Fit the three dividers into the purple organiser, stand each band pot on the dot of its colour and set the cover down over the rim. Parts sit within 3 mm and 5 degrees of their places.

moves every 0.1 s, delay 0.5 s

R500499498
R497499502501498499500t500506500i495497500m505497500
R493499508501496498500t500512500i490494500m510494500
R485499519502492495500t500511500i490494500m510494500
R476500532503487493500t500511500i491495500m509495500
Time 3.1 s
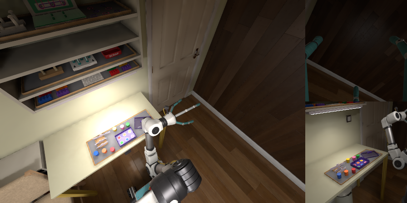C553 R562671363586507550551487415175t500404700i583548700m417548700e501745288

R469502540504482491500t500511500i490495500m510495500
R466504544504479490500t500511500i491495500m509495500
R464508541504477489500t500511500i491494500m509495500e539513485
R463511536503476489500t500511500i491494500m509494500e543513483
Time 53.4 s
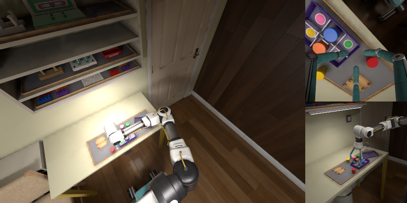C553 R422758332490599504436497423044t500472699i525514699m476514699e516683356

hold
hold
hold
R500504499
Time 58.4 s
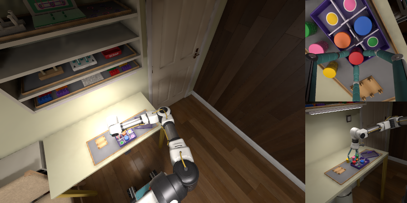C553 R422765353490600503450498413040t500474699i524513699m477513699e520682357

R517496528505476499500m499500501
R518497529506476498500
R518498529506475498500
R517499529506475498500
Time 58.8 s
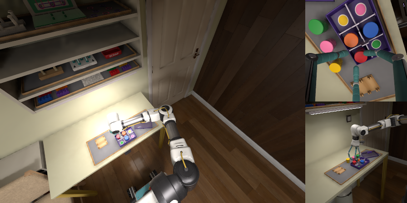C553 R425759359490599504464501407042t500472700i524514699m476514699e524678359

R517499529506475498500
R516499528505477498500
R515499525505479498500
R512499519504483498500
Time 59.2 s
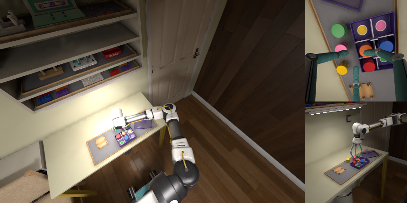C553 R431758369490599507491506401044t500472700i525514699m475514700e530675360

R508498513503488498500e506494501
hold
R501498502
hold
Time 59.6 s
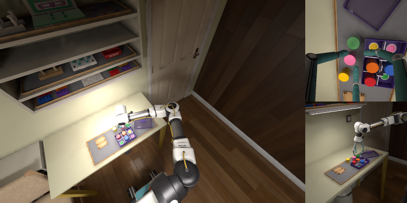C553 R436758378490599510518512402044t500472700i525514699m475514700e535673360

hold
hold
R500504498
R500510498
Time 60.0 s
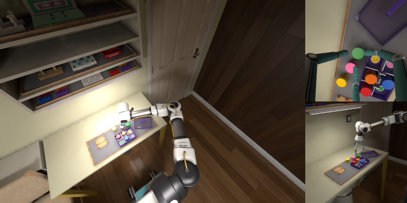C553 R439758383490599512531515406044t500472700i525514699m475514700e536672360

R500519498
R500524499t500503500i498499501m503498500
R500523499t500505500i496498501m505497500
R499517499t500505500i496498500m505497500
R499510498t500505500i495497500m505498500
Rt500504499i494497498m506497498
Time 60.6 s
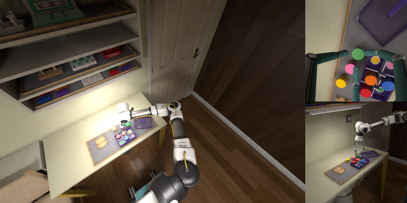C553 R439761383490599512531515406044t500472700i525514699m475514700e536673360

R500502498t500509497i487493496m511494496
Rt500514495i481490493m517490493
R500500498i482490494m516491494
R500497498
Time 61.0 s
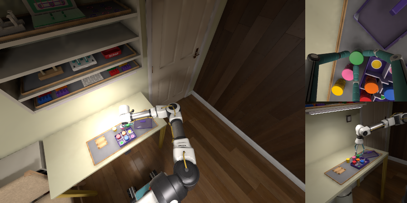C553 R439767383490599512531515406035t500476700i522512700m480511700e535676360

R500491498
R499484497
R498471492t500508498i488492497m511494497
R496462483i488492496
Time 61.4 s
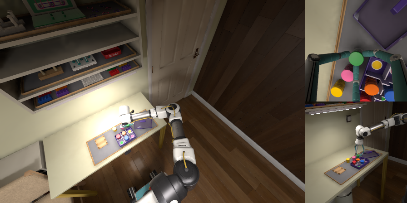C553 R439767383490599512531515406032t500478699i520511699m481510699e535677360

R493463469e499482503
R490470455
R488481444499500499500
R486490438
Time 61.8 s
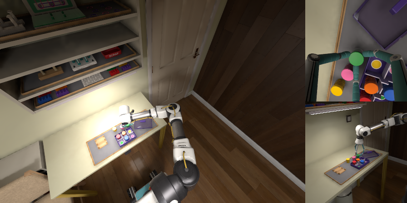C553 R439765383490599512531515406032t500478699i520512699m481510699e535675360

R486497436
R486502437
R487508443499500499500
R489513451
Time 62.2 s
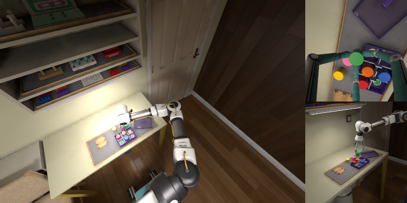C553 R437754373490599512531515406032t500478699i521512699m481511699e534670361

R492515466
R496515481499500500500
R499510491
hold
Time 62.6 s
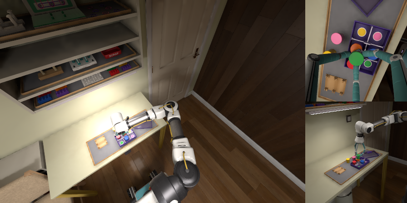C553 R432753351491599512531514406032t500478699i521512699m481511699e527672360

hold
hold
hold
R499505499
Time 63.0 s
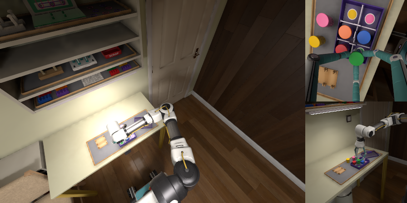C553 R430758342491599511531513406032t500478699i521512699m481511699e524676359

R499510498i488491496
R499516498
R499518498
R499516498
R499512498t500506498i491493497m508495497
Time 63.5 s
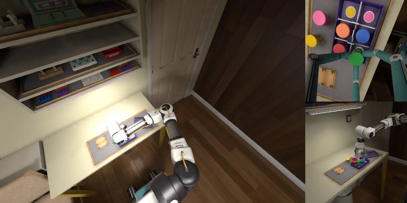C553 R430759342491599510531513406032t500478699i521512699m481511699e524676359

Rt500502499i497498499m503498499
R500501498t500499500i500501500m499500500
R500499499i501501500m499501500
R501498499t500499500i502501500m498501500
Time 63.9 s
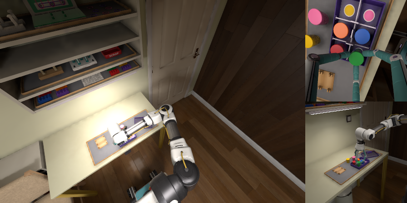C553 R430765342491599510531512406032t500478699i521511699m481511699e523679358

R501497499t500498500i502501500m498502500
R501495499t500497500i502501500m498502500
R500491499t500498500m497502500
R499486500i501501500
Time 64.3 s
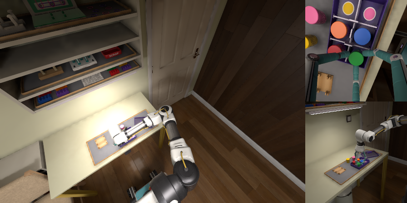C553 R430766342491599510531513406035t500476699i522512699m480511699e523680358

R493481509500503501500i500501500
R486478520501507503500t500499501e498487502
R477481532501512505500
R471487540501515507500
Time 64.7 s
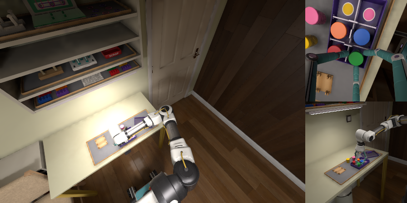C553 R430765342491599510531513406041t500473699i524513699m477513699e524680358

R468494546501517507500
R467497548501518508500
R470498545501516508500
R474498539501514507500
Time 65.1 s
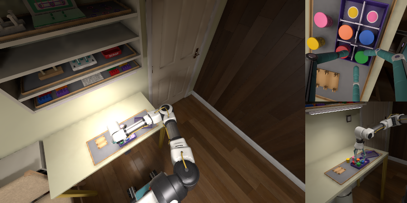C553 R426759347489599511525514404043t500472700i524514700m476514699e523676359

R480498529501511506500
R486499520501508504500
R492499510
hold
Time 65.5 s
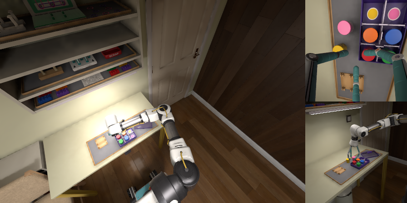C553 R416758363484598514505515401043t500472700i524514700m476514699e518677358

hold
R500499499500500500500
hold
hold
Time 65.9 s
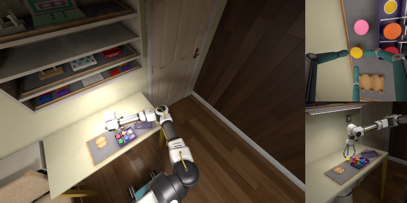C553 R410758372480597517494516401043t500472700i524514700m476514699e516679357

R500504498
R500510498
R500519498
R499523499t500503500i498499500m502499500
R499522499t500506500i496497500m504498500
R500517499t500506500i496497500e499506498
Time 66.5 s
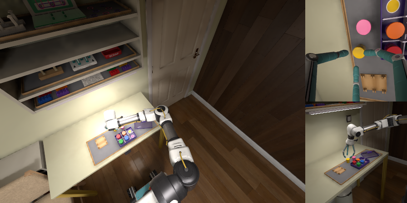C553 R410758372480597517493516401043t500472700i524514700m476514699e516679357

R500510498t500505500i496498500m504498500
R500505498t500501500i500501500m504498500
Rt500506498i494497498m506497498
Rt500511496i488493496m512493496
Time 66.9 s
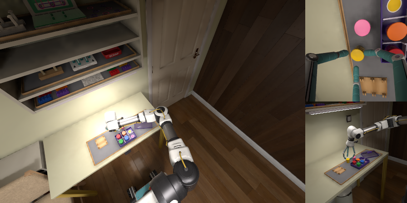C553 R410765372480597517493516401038t500475700i522513699m478513699e515682356

R500500499t500516495i482490494m517490494
R500497498
R500490498i484490495
R501482498t500514496
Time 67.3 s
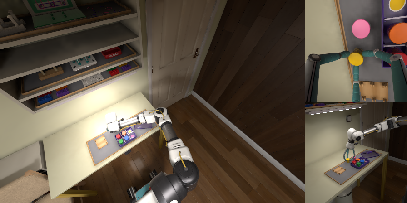C553 R410767372480597517493516401035t500476700i521512699m480512700e515683356

R509469498500498500500t500509498i489493497m511492497
R520461497500494500500
R536463497499490499500
R550471496499486498500
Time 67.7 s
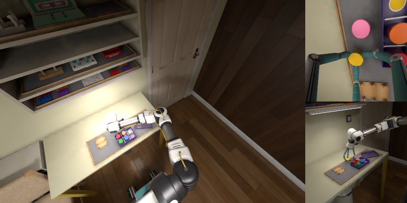C553 R410767372480597517493516401032t500478699i519512699m480512699e515683356

R560484494498483498500
R564494494499481498500
R561505494499482499500
R553512494499485499500e553496497
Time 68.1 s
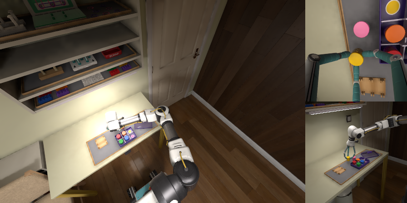C553 R415757372479597516499516401033t500478699i520512699m480512699e522677359

R537516495499489499500e536500496
R521515497
R508511498
hold
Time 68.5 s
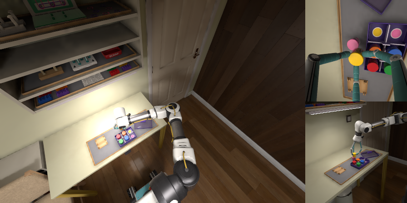C553 R432753370479597511516515402033t500478699i520512699m480512699e542674360

hold
hold
R500499498
Ri490492497m512492496
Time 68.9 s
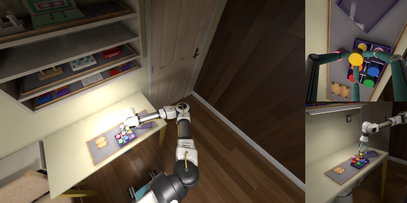C553 R444758369478597508527514405033t500478699i520512699m480512699e550675359

R500502498
R500507499
R500513499
R500517499
R500517498
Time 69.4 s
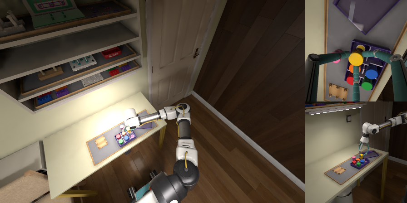C553 R444759368478597507528513405033t500478699i520511699m480512699e550675359

R500514498
R500509498t500505499i494496498m506496498
R500503498t500499500i500500501m500500501
Ri501500500m499500500
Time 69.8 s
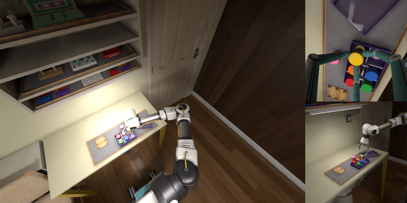C553 R444764369478597507528513405033t500478699i520511699m480512699e550677358

R500499498t500499500i501501500m499501500
Rt500498500i502501500m498501500
R500497498t500497500i503502500m498501500
R500493498m498501500
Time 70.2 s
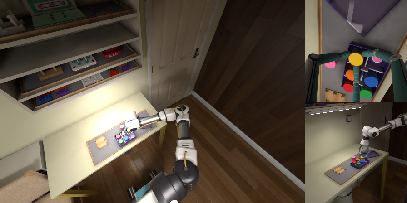C553 R444767369478597508528514405035t500476699i521512700m479512700e550679358

R500487499t500498500
R497478500500501500500
R492468503500502499500m499500500
R481465508501506498500
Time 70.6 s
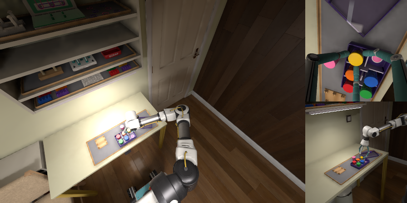C553 R444767368478597507528513405041t500473699i524513700m477513699e550679358

R466471514501510497500
R457484518502513496500
R454497519502513495500e443497502
R463506515502511496500
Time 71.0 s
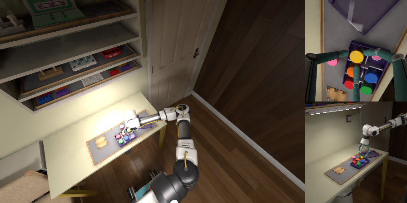C553 R443760369479597508526513404043t500472700i524514699m476514699e550676359

R476510509
R488509504502504499500
hold
hold
